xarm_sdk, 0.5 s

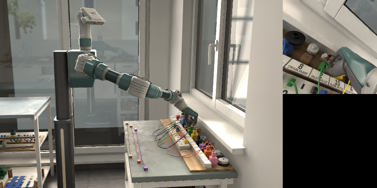R 691 -124 881, 5 7 -100, 100 -6 4, 3, tips 10 34 124, 16 59 126, 7 45 63, -10 43 56, -22 42 51. Base. Camera 187 -1806 1434, 11 97 -20, 99 -11 1
arm.set_servo_cartesian([691.0, -123.6, 881.1, 177.6, -4.0, 87.0])
arm.set_gripper_position(25)
arm.move_thumb(10.4, 33.8, 124.2)
arm.move_index(16.1, 58.5, 125.7)
arm.move_middle(6.7, 44.6, 63.2)
arm.move_ring(-10.4, 42.8, 56.0)
arm.move_little(-21.9, 41.8, 51.0)
base.move(0.0, 0.0, 0.0)

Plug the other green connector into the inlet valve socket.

arm.set_servo_cartesian([692.8, -116.1, 894.3, 177.7, -4.3, 82.7])
arm.set_gripper_position(0)
arm.move_thumb(18.4, 52.7, 118.6)
arm.move_index(19.2, 40.2, 118.7)
arm.move_middle(6.6, 44.7, 63.2)
arm.move_ring(-10.6, 43.1, 55.9)
arm.move_little(-21.4, 41.8, 51.0)
